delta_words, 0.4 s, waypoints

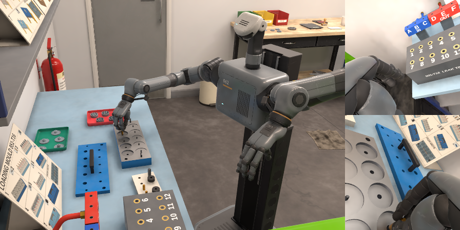R -244 854 1498, -5 100 -4, -53 -6 -85, 0, tips 17 36 123, 24 52 124, 6 54 124, -14 43 56. L 256 598 840, 1 100 0, 79 -1 61, 96, tips 17 13 122, 29 -106 123, 6 -107 125, -18 -107 121. Base. Camera 928, 0 46 89, 100 -1 0

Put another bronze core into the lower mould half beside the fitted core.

R down 10 tipaway 0t500506498i500497499m500496498r500500500 L right 0 B500500500
